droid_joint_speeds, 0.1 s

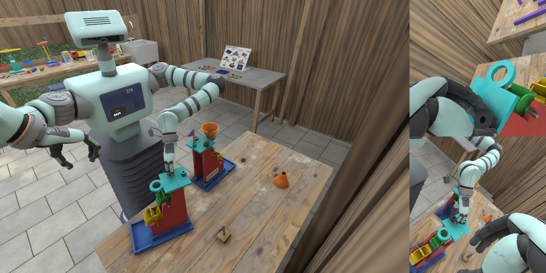R joints 80 76 -42 86 -94 121 96, 437 -280 561, -9 -3 -100, 9 100 -3, 34, tips 13 16 104, 20 63 105, 6 62 105. L joints 86 40 -85 120 68 -74 93, 400 -22 306, 0 -1 -100, -79 61 0, 22, tips 14 -22 104, 20 -57 105, 5 -56 105. Torso joints 315. Base. Camera 886 -314 867, -57 58 -59, 73 69 -3

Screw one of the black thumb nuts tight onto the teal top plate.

[0.01, -0.01, 0.00, 0.00, -0.01, 0.00, 0.01, 0.58, 0.000, 0.000, 0.000, 0.000, 0.000, 0.000, 0.000, 0.000, 0.000, 0.07, 0.23, -0.12, -0.46, 1.22, 1.51, -3.50, 0.91, 0.000, 0.000, 0.000, 0.000, 0.000, 0.000, 0.000, 0.000, 0.000, 0.000, 0.000, 0.000, 0.00]
